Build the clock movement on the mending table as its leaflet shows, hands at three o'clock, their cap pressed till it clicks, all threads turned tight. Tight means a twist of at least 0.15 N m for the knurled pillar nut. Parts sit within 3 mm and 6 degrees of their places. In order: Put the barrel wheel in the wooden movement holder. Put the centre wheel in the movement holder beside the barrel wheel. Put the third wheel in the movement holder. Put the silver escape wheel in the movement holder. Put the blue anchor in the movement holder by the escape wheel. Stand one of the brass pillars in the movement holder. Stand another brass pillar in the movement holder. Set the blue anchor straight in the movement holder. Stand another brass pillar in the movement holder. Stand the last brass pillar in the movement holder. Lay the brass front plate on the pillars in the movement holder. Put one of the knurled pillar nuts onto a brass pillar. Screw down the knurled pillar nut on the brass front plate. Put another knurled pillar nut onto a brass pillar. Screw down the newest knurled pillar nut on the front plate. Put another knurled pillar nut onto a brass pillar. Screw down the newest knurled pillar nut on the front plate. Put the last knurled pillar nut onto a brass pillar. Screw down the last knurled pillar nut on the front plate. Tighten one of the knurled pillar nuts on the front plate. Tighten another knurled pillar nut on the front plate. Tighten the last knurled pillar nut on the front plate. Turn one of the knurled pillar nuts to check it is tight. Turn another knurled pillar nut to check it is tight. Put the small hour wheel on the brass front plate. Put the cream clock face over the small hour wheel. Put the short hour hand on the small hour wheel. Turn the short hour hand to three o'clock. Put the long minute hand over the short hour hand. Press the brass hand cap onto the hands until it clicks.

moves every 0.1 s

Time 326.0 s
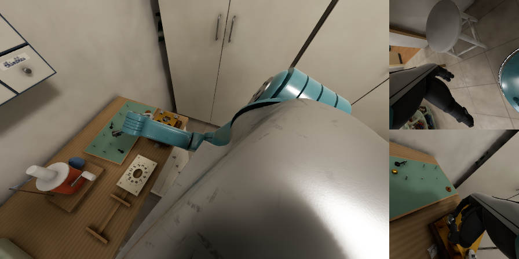C556 R447633335500600500494500600006t512531607i520561608m506545563e517607300 L450688172558577473581449529096t515512623i521394624m504394625e462596134

hold
hold
R499501500
Rt513519488i502484490
hold
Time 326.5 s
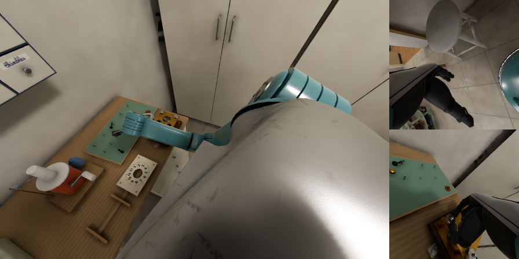C557 R448633335500600500496500600006t514532607i519560607m506545563e518607300 L450688172558577473581449529096t515512623i521394624m504394625e462596134

hold
Ri503487492
hold
Rt507515492i502489494
Rt503506497i501495498
Rt500499500i500500499
Rt500498500i500501500
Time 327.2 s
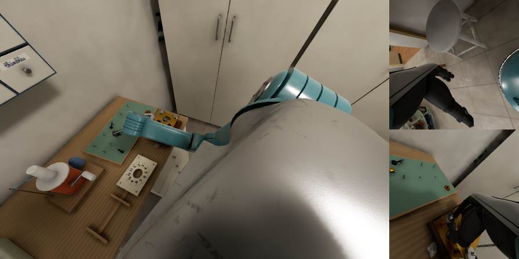C556 R448633335500600500496500600005t515532607i518560607m506545563e518607300 L450688172558577473581449529096t515512623i521394624m504394625e462596134

R495500501t501497500i500502500
Rt502497500i500502500
Rt501495500i499506500m500500501
Rt501494500i499507500m500499505
Rt501495499m500498507
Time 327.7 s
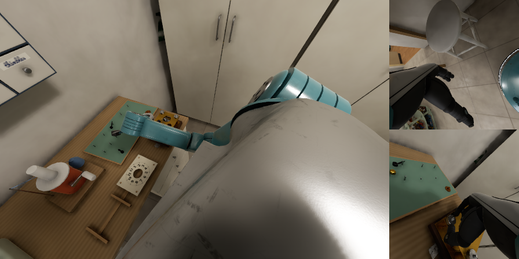C557 R447633335500600500496500600016t516525607i517567607m506544565e517607300 L451688172558577473581449529096t515512623i521394624m504394625e462596134

Rt502499499m500498508
R500500500500499500500t501502499m500500506
R498500500500496500500m500500505
R497500500500491500500
R498500500500486500500
